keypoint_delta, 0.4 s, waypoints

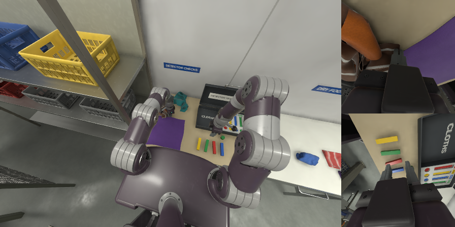R 288 733 306, 0 100 -2, 26 2 97, 39. L -7 902 539, 2 100 -7, 45 -7 -89, 2. Base. Head 15 58. Camera 1777, 0 85 53, 100 0 0

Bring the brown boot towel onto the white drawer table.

R500500500500500500500500500 L499492499499500508503499500 B500500500
